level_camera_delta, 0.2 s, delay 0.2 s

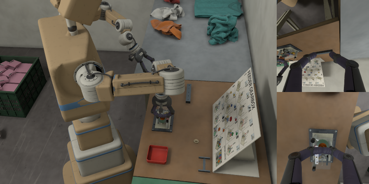R 43 1140 1085, 0 100 0, -99 0 16, 0, tips 0 -7 128, 0 3 129. L 12 1089 1396, 58 76 -28, 43 0 90, 35, tips 0 26 146, 0 -25 147. Base. Camera 1196, -4 66 75, 100 7 0

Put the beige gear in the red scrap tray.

R524481482497469498514t500491502i500513502 L500499500500500500499t500500500i500500500 B500500500
